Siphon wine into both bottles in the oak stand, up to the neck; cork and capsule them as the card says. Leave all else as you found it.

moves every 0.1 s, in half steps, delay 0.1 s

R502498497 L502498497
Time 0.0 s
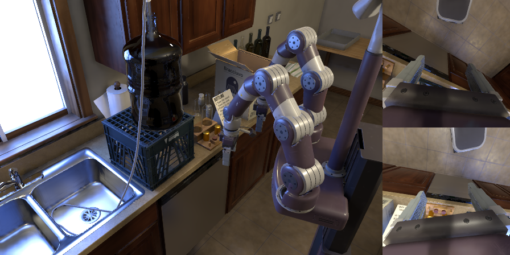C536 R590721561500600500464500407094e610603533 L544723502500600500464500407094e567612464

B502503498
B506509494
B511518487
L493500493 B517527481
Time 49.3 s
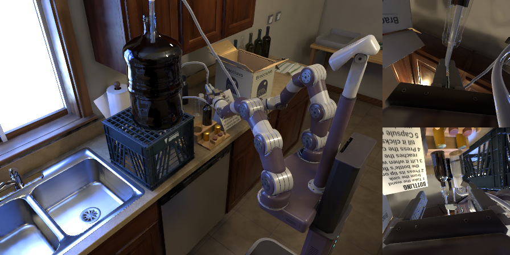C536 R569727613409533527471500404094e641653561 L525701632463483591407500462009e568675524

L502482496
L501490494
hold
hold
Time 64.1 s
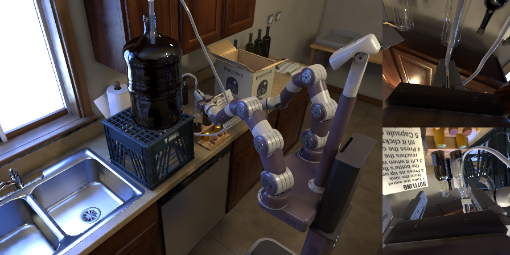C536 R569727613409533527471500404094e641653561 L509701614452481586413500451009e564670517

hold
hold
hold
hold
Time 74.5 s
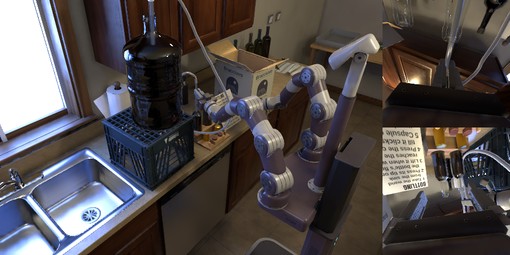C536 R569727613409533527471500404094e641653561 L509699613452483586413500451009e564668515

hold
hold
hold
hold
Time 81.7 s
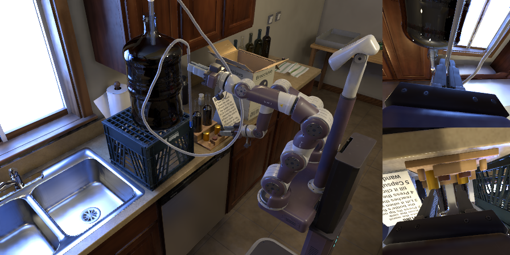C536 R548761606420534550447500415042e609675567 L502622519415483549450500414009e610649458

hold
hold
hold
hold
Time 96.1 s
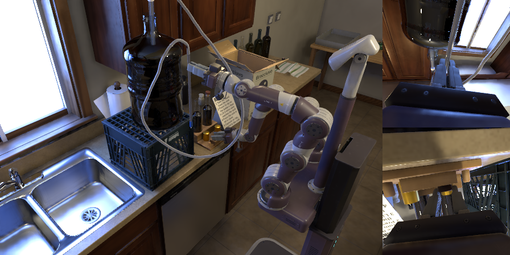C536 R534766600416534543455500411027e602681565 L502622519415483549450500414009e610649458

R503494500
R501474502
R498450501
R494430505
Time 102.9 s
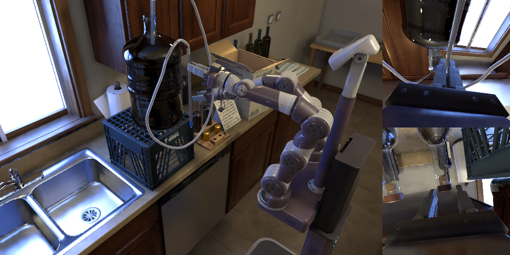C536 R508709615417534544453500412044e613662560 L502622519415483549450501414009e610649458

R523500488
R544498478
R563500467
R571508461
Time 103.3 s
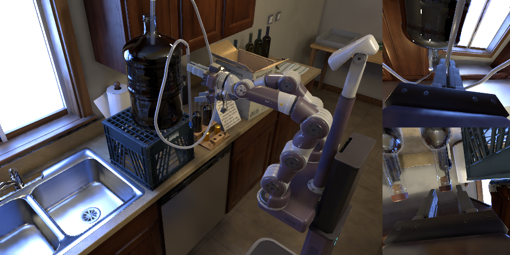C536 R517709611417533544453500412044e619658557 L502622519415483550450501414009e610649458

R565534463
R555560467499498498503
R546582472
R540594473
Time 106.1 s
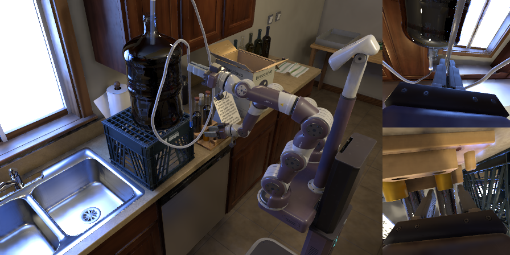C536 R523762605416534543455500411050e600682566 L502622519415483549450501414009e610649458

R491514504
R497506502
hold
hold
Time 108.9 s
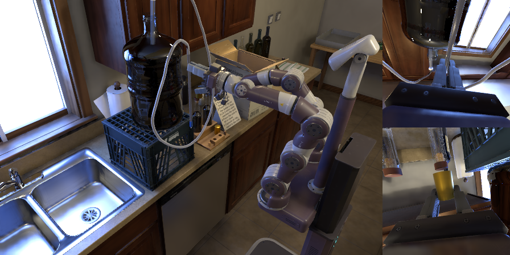C536 R508697615417535544453500412035e615659559 L502622519415483549450501414009e610649458

hold
hold
hold
hold
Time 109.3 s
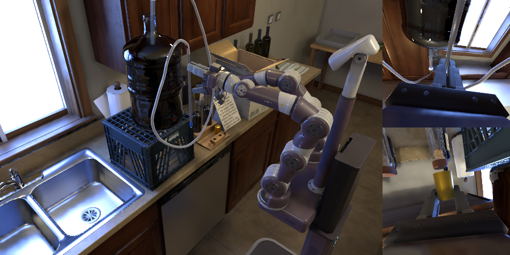C536 R508697615417535544453500412035e615659559 L502622519415483549450501414009e610649458

R504504499
R507508500501500502500
R504514499
R504520499
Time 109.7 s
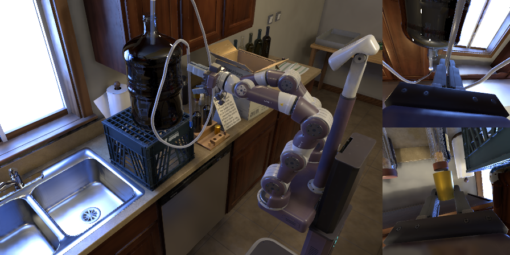C536 R508699615417534544453500412035e615660559 L502622519415483549450501414009e610649458

R504530499
R502534499
R502536499
R503536500
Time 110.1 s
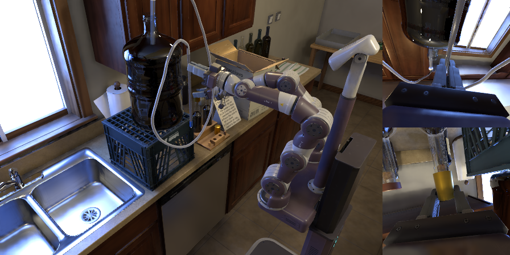C536 R508706615417534544453500412035e613662560 L502622519415483549450501414009e610649458

R503528500
R503520498
R503512498
hold
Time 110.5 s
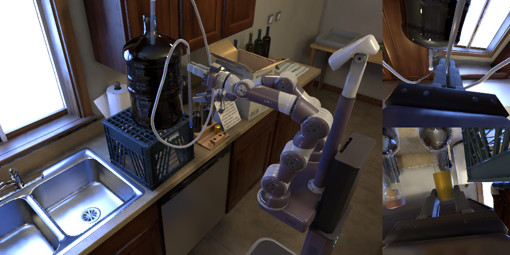C536 R508712615417534544453500412035e612663561 L502622519415483549450501414009e610649458

hold
hold
R503500500500500500519
hold
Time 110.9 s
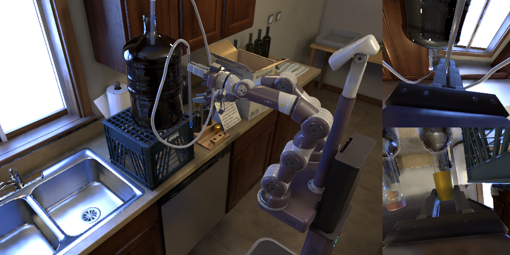C536 R508712615417534544453500412050e612663561 L502622519415483549450501414009e610649458

hold
hold
R508496494
R525494487
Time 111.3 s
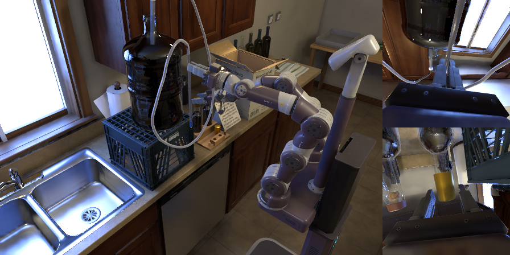C536 R509712615417534544453500412054e612663561 L502622519415483549450501414009e610649458

R545494477
R562496470
R571504468500502500500
R574522479499504498500
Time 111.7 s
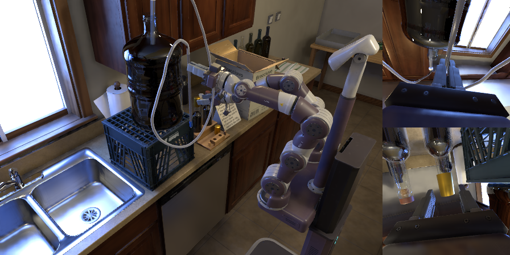C536 R521712609417533544453500412054e621657556 L502622519415483550450501414009e610649458

R570542491499504498497
R567560501500506500497
R567570508500508500500
R569574510500510500500
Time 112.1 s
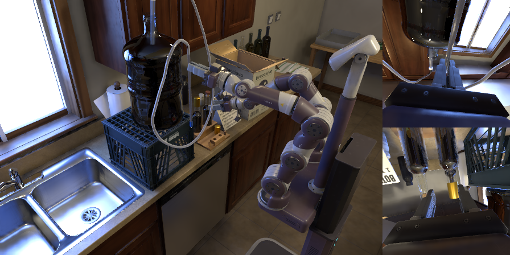C536 R536725609419534548449500414051e625657556 L502622519415483550450501414009e610649458

R568574512500510500500
R565574512502510499500
R554572510502510499500
R531566515499508498500
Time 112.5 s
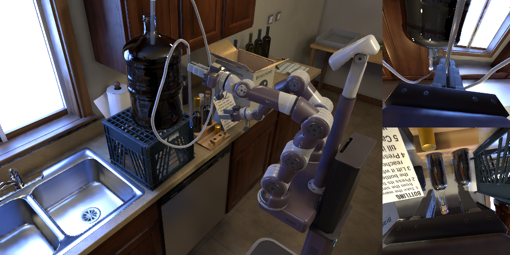C536 R550741611423534554443501418051e623662560 L502622519415483550450500414009e610649458

R507560520
R488556524500504500500
R475548523
R474538519
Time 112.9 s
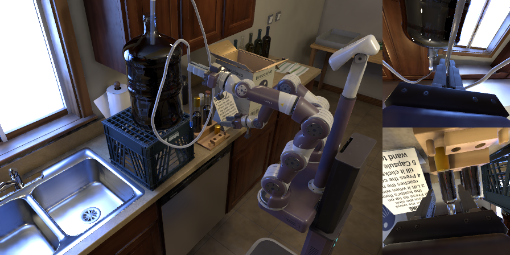C536 R547754617424534556441500419051e614671567 L502622519415483549450500414009e610649458

R481524514
R490510507
hold
hold
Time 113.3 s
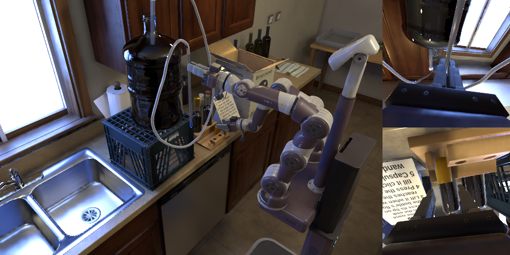C536 R544757619424534556441500420051e611675570 L502622519415483549450501414009e610649458

hold
hold
R489516508
R476532518
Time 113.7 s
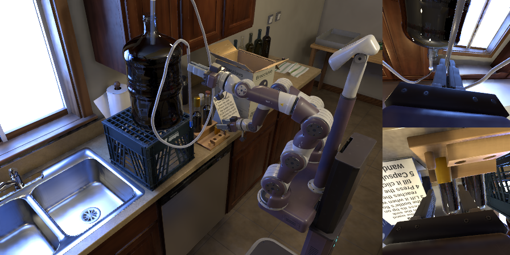C536 R544758619424534556441500420051e610676570 L502622519415483549450501414009e610649458

R476534518498498501500
R484526512
R495512506
R500502500
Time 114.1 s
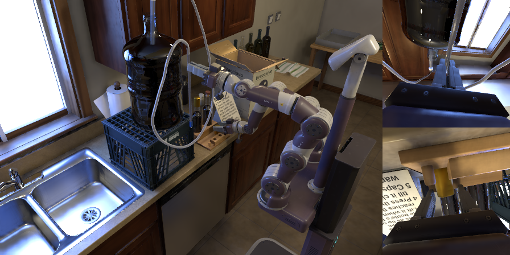C536 R539765623424534555441499419051e606682574 L502622520415483550450500414009e610649458

hold
R502498499500500500479
hold
hold
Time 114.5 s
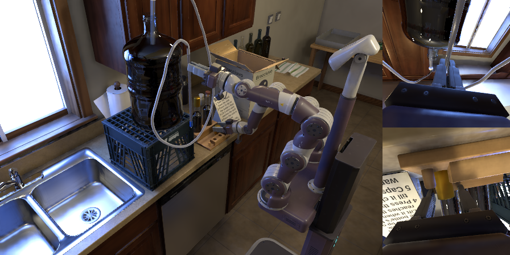C536 R539765622424534555441500419037e606682574 L502622519415483549450501414009e610649458

hold
R502496499
R503480498500500500494
R506462495
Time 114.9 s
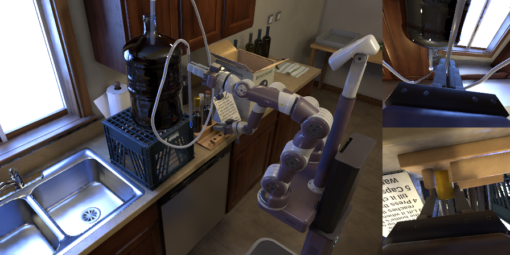C536 R539764622424534555441500419035e607681573 L502622519415483549450501414009e610649458

R508442494
R506428495
R503414498
R500406500
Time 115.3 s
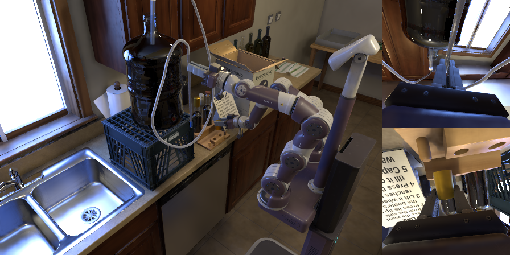C536 R540751622424534555441500419035e614670568 L502622519415483549450501414009e610649458

R497398502
R495394504
R495394504
R495394504
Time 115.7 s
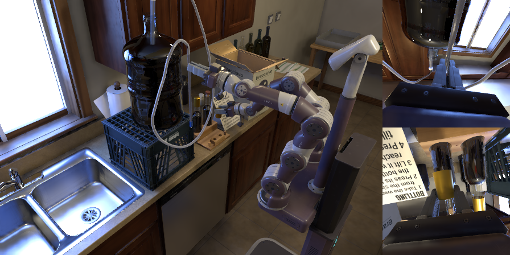C536 R540728622424534555441500419035e624659560 L502622519415483549450501414009e610649458

R495396504
R492400506
R480412517
R469432525
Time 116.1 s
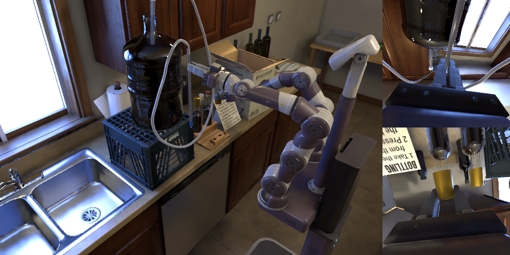C536 R538706623424534555441500419035e630654556 L502622519415483549450501414009e610649458

R461454531
R456472532
R456486532
R461494528
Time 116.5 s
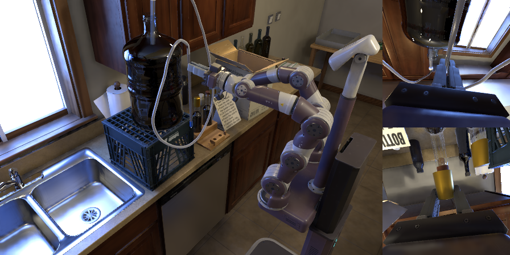C536 R527697631424535555441500419035e624656560 L502622519415483549450501414009e610649458

R478498518
hold
R503498498501500502500
hold
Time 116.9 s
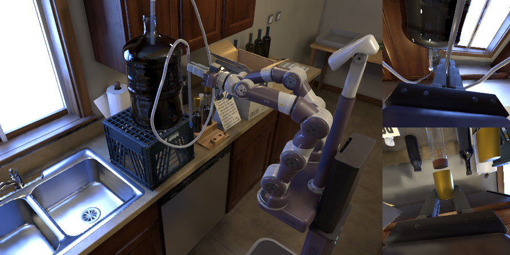C536 R524697633424534555441500419035e622658562 L502622519415483549450500414009e610649458

hold
hold
hold
R503500500
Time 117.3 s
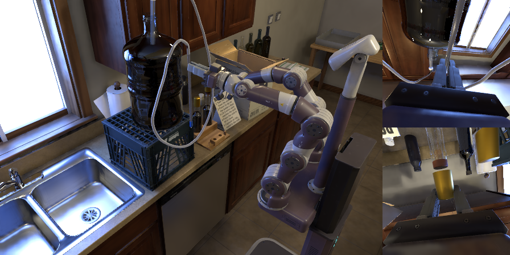C536 R524697633424534555441500419035e622658562 L502622519415483549450501414009e610649458

R503504500502502499500
R504514499
R503520498
R502528499
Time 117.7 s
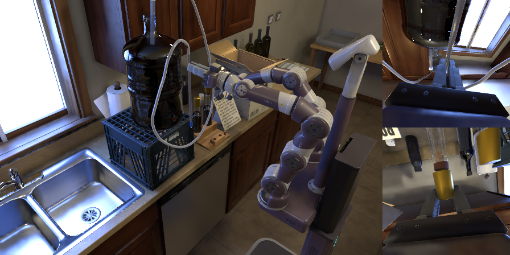C536 R524699633424534556441500419035e621658562 L502622519415483549450501414009e610649458

R502534499
R503536500
R503536500
R503530498
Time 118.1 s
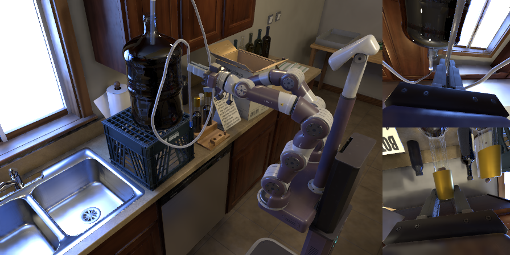C536 R524707634425534556441500420035e619660564 L502622519415483549450501414009e610649458

R503522498
hold
R502502499
hold
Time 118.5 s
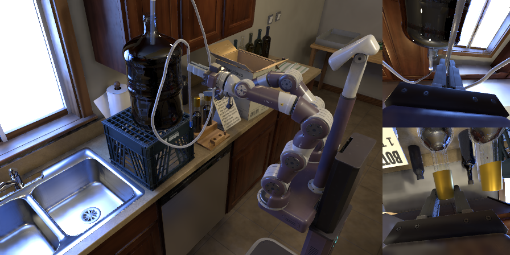C536 R524711633425534556441501420035e618661565 L502622519415483549450501414009e610649458

hold
R502498499500500500519
hold
hold
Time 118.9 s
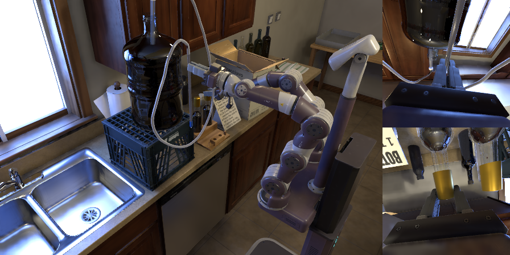C536 R524712633425534556441500420054e618661565 L502622519415483549450501414009e610649458

hold
R513496491
R531496478
R550494466
